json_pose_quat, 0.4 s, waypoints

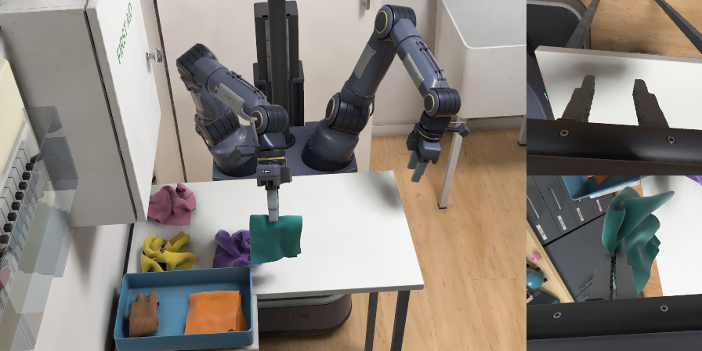R 618 -46 1077, 63 -1 -78, -76 21 -61, 3. L 395 334 989, 0 -21 -98, 100 -1 1, 42. Base. Camera 1709 -53 2169, -75 -1 -66, 3 100 -5
{"right": {"position": [0.618, -0.046, 1.077], "rotation": [0.257, -0.591, 0.735, -0.211], "gripper": 0.003}, "left": {"position": [0.395, 0.334, 0.989], "rotation": [0.077, 0.705, 0.701, -0.074], "gripper": 0.042}, "base": [0.000, 0.000, 0.000]}

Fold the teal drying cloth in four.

{"right": {"position": [0.625, -0.051, 1.078], "rotation": [0.264, -0.601, 0.720, -0.223], "gripper": 0.001}, "left": {"rotation": [0.077, 0.704, 0.702, -0.072]}, "base": [0.001, 0.001, 0.000]}
